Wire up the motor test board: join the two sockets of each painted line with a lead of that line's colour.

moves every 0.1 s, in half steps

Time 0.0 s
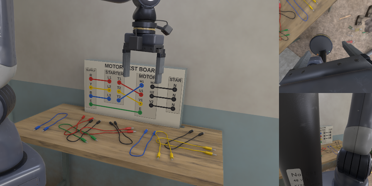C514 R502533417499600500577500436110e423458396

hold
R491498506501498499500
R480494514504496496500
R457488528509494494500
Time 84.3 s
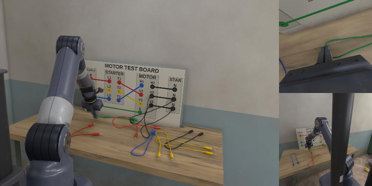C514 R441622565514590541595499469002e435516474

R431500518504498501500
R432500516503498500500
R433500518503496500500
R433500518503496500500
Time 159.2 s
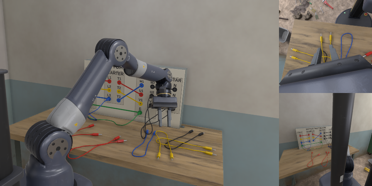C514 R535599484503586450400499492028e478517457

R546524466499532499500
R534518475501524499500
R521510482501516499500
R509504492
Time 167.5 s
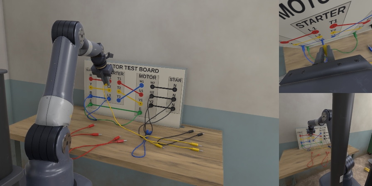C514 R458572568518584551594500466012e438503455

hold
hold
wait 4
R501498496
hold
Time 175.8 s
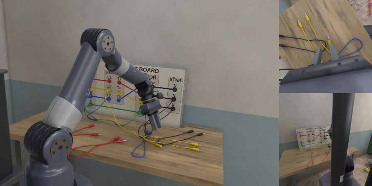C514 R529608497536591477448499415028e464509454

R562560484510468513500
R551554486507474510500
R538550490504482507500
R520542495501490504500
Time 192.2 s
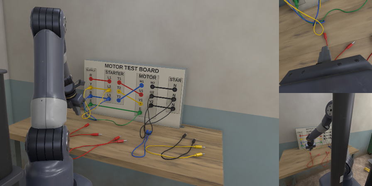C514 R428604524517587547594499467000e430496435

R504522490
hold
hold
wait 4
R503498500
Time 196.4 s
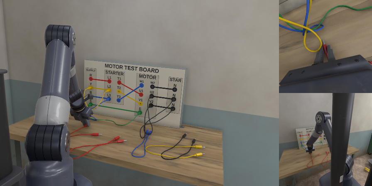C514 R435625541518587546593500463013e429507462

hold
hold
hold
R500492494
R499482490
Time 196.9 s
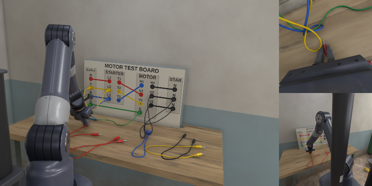C514 R434624541518587546593500463012e429507461

R493474479
R489470466
R486468455
R485466450
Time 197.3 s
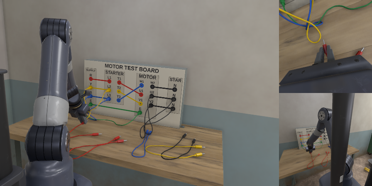C514 R432618533518587546593500463012e429502453

R492454463
R499436482
R508418503
R517406520499500499500
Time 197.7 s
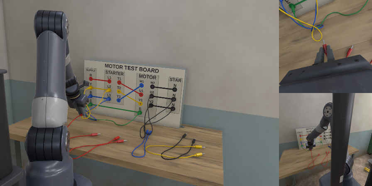C514 R432602531518587546593500463012e430497441

R525402531
R529404538500498500500
R534408546
R538410550500498500500
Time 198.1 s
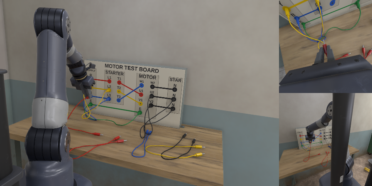C514 R438582540518587546593500464012e432496436

R539420554
R545422560500498500500
R547430566
R550436568501498499500
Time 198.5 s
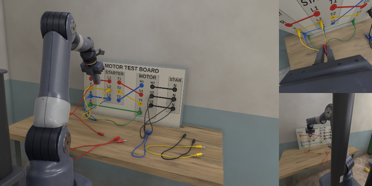C514 R448566554517588545594500465012e435498443

R552448570501496499500
R549458567
R536472551
R524484533
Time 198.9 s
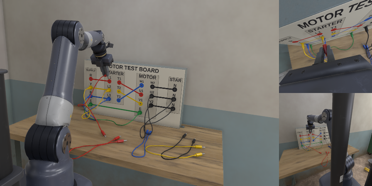C514 R457558567517587546594500466012e438503455

R514492514
hold
hold
R499498499500498500500
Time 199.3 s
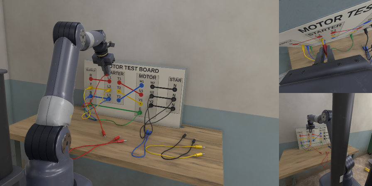C514 R458558568517587546594499467012e439504457

hold
R500498497
hold
R499508501
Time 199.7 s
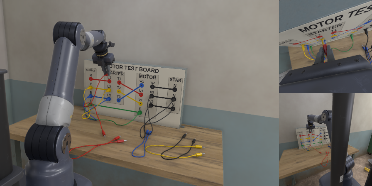C514 R458558568516587546594499467012e439504457

R494522506
R490540513
R487554518
R491548523
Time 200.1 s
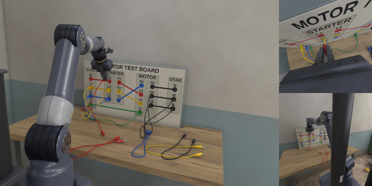C514 R456568572516587546594499467012e439506460

R498530524
R504514521
R505502520
R506498514
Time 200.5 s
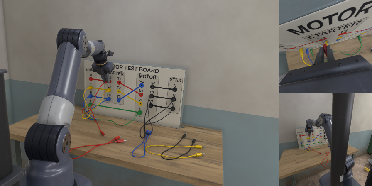C514 R456571577516587546595499467012e439510466

R506498509
R504498504
hold
hold
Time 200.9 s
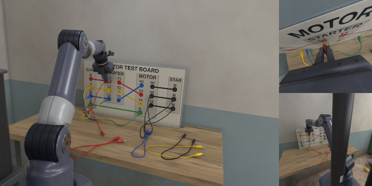C514 R457571578516588545594499467012e439511467

R507498516503500500500
R512500530
R514500537506500500500
R514500537509500497500
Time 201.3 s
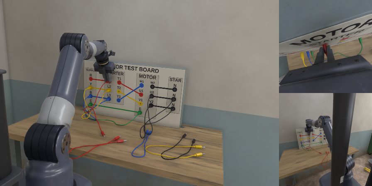C514 R458571581516588545594500467012e440514471

R512500530506500497500
hold
hold
R510500527
R507500516
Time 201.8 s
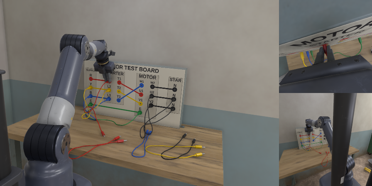C514 R458571581516589544594499467012e440515472

R504498507507500499500
R504498504
R504498504
hold
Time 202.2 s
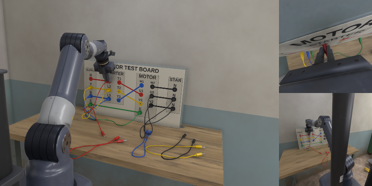C514 R458571581516588545594500467012e440514471

hold
hold
hold
R503498503503500500516
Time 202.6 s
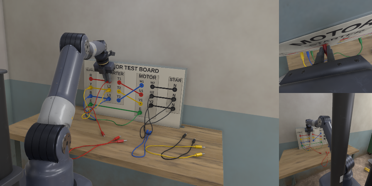C514 R458571581516588545594500467012e440514470

R501496499
R500490492
R497480486
R493468479501502499500
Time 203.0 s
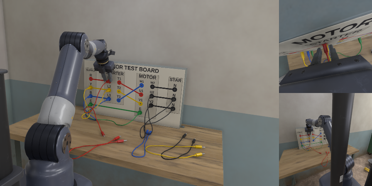C514 R457569580516587546594500467028e440512469

R493460470500506500500
R496466467500514500500
R499478470500524500500
R500490472500532500500
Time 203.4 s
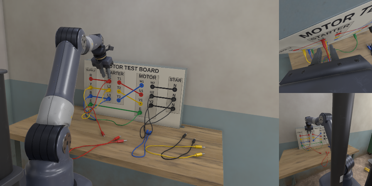C514 R456563574521587544590500457028e438508464

R503498472500536500500
R504500473500538500500
R504500473500538500500
R506500472500538500500
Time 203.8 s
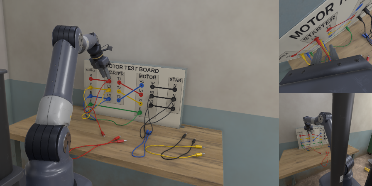C514 R457563569533587536575500434028e435507462

R506500472500538500500
R503500472500538500500
R503502472500538500500
R503502472500538500500
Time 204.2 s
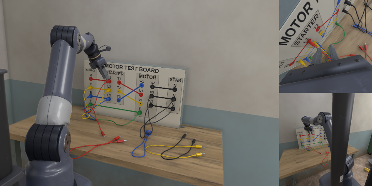C514 R458563563542587526553500415028e434508463

R503500472500538500500
R502500470500538500500
R502502470500538500500
R503502472500538500500
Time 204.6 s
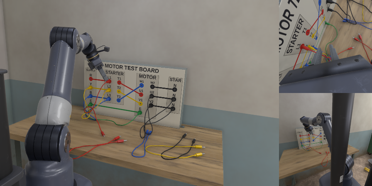C514 R458563557548587513526500404028e433509465

R503502472500538500500
R502502470500538500500
R500504469500538500500
R500506469500538500500
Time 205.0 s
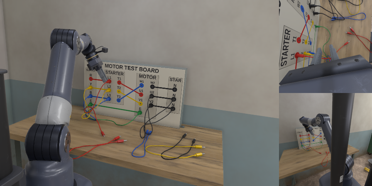C514 R458564551550587499498500400028e432511467

R500506472499538501500
R500506472499538501500
R500510472499538499500
R499512470500538500500
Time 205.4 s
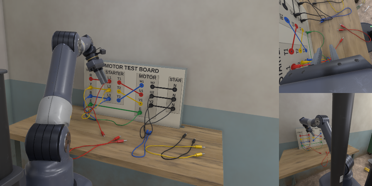C514 R458566545548587484469499405028e433513470

R499512470500538500500
R499514470500538500500
R497520472500538500500
R497524472500538500500
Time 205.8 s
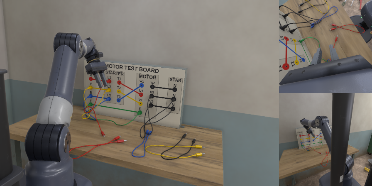C514 R457570539541587471443500418028e434514471

R497528472500538500500
R499532470499538501500
R497540472499538501500
R496554473500538500500
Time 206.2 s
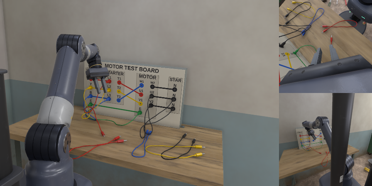C514 R456577533531586460422499438028e436515473

R496566476500536500500
R497578477500532500500
R497580480500526500500
R499564484501520501500
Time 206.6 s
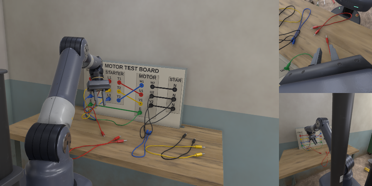C514 R455594529521586453409500459028e438518475

R499544490501514501500
R500520494
hold
hold
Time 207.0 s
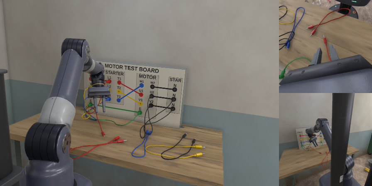C514 R455600528518586453406500465028e439519476

R504510490
R509526480
R516546468500502500500
R522562459
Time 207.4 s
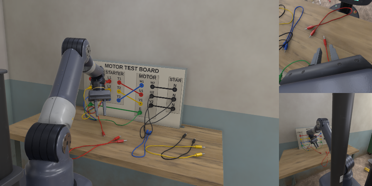C514 R457606524517586452406500465028e440518476

R522566459
R517564466501502499500
R510556476
R506544489
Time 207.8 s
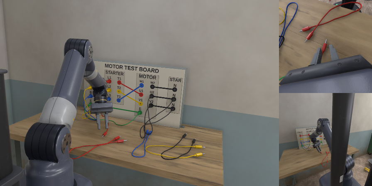C514 R460620517517586452406500466028e442519476

R501532496
R501518499
R501508499
hold
